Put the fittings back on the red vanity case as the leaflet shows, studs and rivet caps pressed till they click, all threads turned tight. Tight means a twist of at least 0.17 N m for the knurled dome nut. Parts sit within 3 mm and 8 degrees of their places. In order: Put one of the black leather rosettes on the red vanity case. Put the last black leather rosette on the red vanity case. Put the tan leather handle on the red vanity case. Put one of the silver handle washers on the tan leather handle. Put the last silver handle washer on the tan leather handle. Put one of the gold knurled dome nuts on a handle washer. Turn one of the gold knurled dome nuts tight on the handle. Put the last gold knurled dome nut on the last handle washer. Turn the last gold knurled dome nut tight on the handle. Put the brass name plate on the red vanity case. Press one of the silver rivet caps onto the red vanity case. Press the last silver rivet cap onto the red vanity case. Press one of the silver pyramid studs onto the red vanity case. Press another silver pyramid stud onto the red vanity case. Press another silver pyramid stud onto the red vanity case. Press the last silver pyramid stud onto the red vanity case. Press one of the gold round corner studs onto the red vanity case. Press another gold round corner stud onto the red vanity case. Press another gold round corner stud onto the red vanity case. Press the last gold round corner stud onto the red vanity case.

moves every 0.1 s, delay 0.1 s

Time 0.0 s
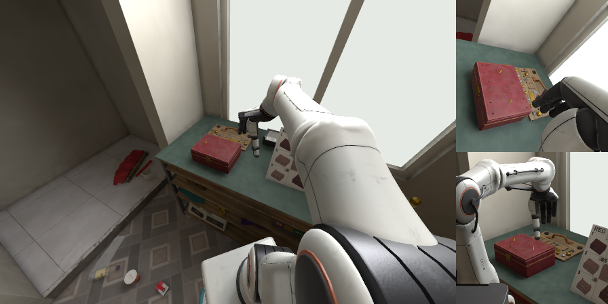C543 R522608381500600500468500595136t521485675i530648677m506649678r482650673l460647646e528538249

hold
Ri499500500m500498500
Ri497500500m500473498r500485502l500497502
Ri494500500m501437479r501441491l502469509
Ri493500499m502423446r502416458l509424494
Rm503445439r503430425l510414454
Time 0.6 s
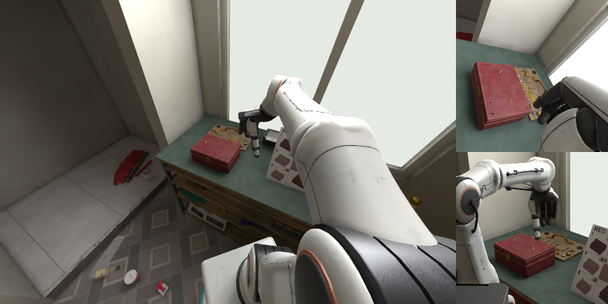C543 R522608381500600500468500595109t521484675i524647677m507584654r483588660l464608655e528538249

Rm502478457r502470440l506446436
R500500500m501496484r501494471l501487452
Rm500499491r501500495l500502479
Rm500500494r501500497l501500495
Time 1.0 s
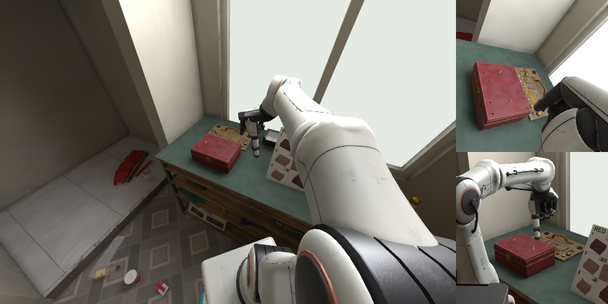C543 R522608381500600500468500595097t521484675i522643678m509562610r485556600l469555589e528538249

Rr500500497l501499496 B502503496
Rr500501495l501500497 B506512485
Rr500500497 B512524470
Rr500500497l500501499 B519535456
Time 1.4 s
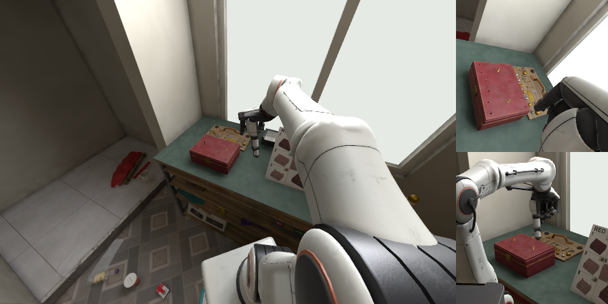C543 R522608381500600500468500595097t521484675i522643678m509562606r486557596l470555585e527538249

B525543446
B529549437
B530552433
B531553431
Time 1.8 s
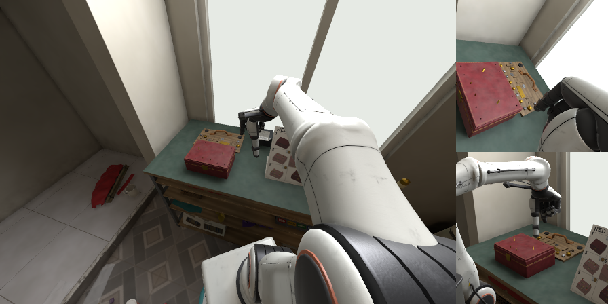C543 R522608381500600500468500595097t521484675i522643678m509562606r486557594l470555585e528538249

B530551433
B527546439
B522539448
B517530461
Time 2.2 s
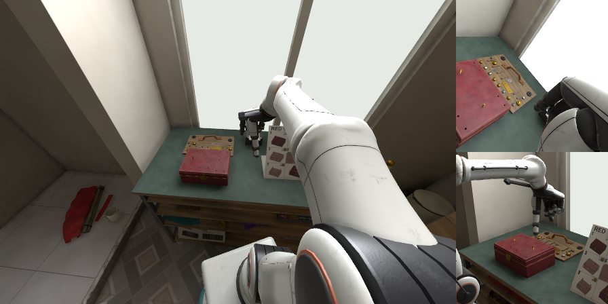C543 R522608381500600500468500595097t521484675i522643678m509562606r486557594l470555585e529538249

B510519475
B504509488
hold
hold
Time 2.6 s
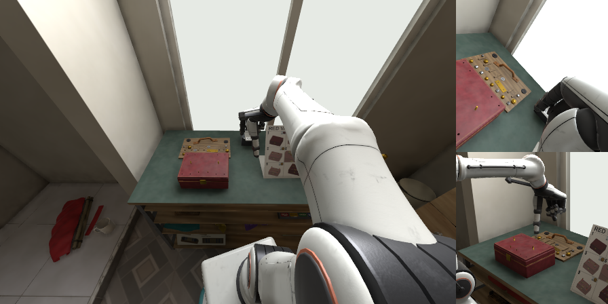C543 R522608381500600500468500595097t521484675i522643678m509562606r486557594l470555585e529538249

hold
hold
hold
hold
R498505508500499500500t500503501i500499500
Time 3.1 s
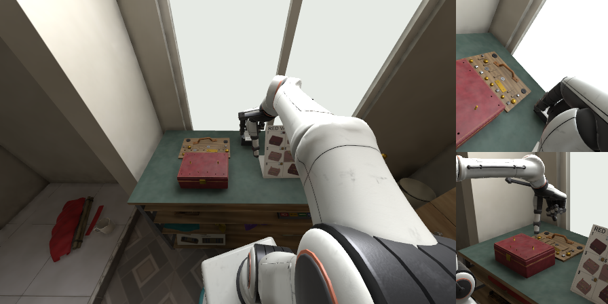C543 R522608381500600500468500595097t521484675i522643678m509562606r486557594l470555585e528538249

R495512517500498500500t500508501i500493500
R492521528500496500500t500511501i500491499
R490526536501495500500t500512500i500492499
R488530542501494501500t500512500i500492499
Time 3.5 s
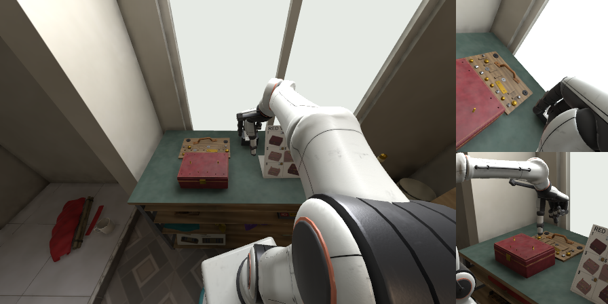C543 R519614390500600499463501593082t522494677i522633678m509562606r486557594l470555585e530536262

R487531543501494501500t500513500i500488500
R488531544502494501500t500513500i500487500
R488530544502494501500t500512500i500487500
R488530543502494501500t500511500i500487492
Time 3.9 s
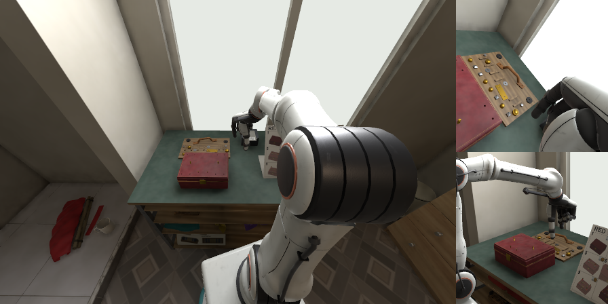C543 R513628409500600499455501589059t522510677i522619678m509562606r486557594l470555585e531537286

R487530543503494501500t500510497i500488486
R487531543503494501500t500510491i502489480
R487530542503495501500t501510484i502490487
R488530543503495501500t500507486i501490493
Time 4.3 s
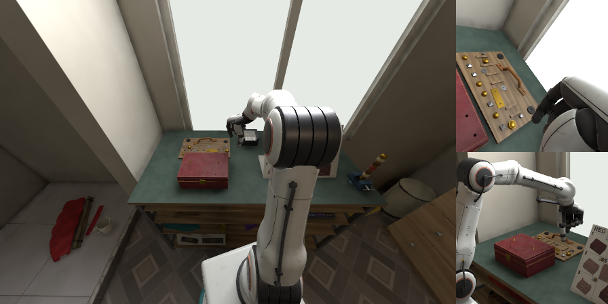C543 R507642428500600499446501584036t522525671i523602660m509562606r486557594l470555585e530545308

R488530543502494501500t500503491i500497499
R487530544502494501500t501507493i500497500
R487530544503494501500t501506498i500499500
R488529542503494501500t500505501i501493498m500500498r500501498l500500498
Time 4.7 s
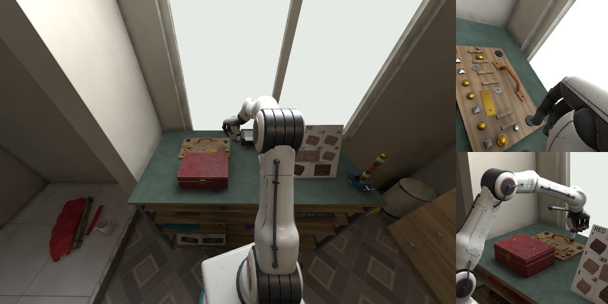C543 R501655447499600499439500579024t523533657i524596657m509562606r486557594l470555585e529560329

R489527539503495501500t500498498i500499499m500500499r500500499l501500500
R490523533503496501500t501500497m500500501
R492519526503496501500i500502501m500500501r500500501
R495515516t501505499
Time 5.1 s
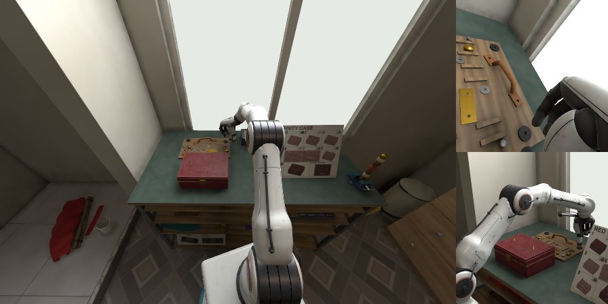C543 R496667463499600500433499574022t523534655i524594656m509562605r486557593l470555584e528577343

R498512506t501508498i501494498m500500498r500500499l500500499
R500506501t501514496i502487495m500499495r500500496l500500496
Rt500501500i500499500m500500501r500500499l499500500
Ri499506502r500500501l500500502
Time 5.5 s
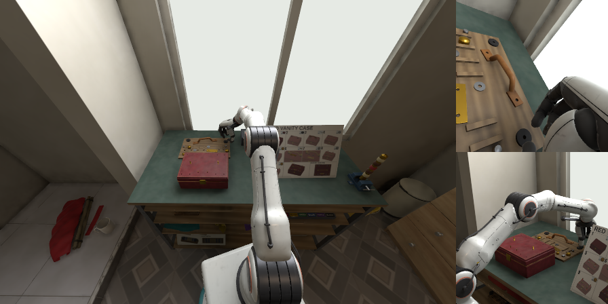C543 R495672466498600502432498573006t525545652i526586653m509561602r486557591l470556582e528580345

R500499499500500500500
Rt500497501i499503501l501500501
hold
hold
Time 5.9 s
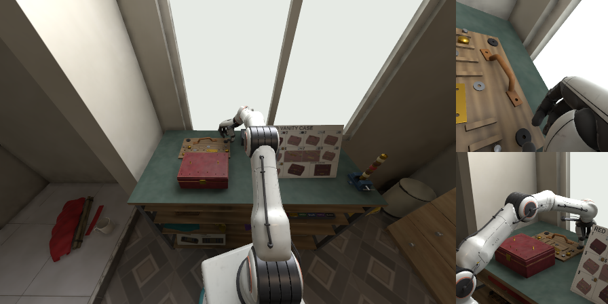C543 R495672466498600502432498573017t524539654i524594657m509562606r486557593l470555585e528580345

hold
R501498499
R501497498
hold
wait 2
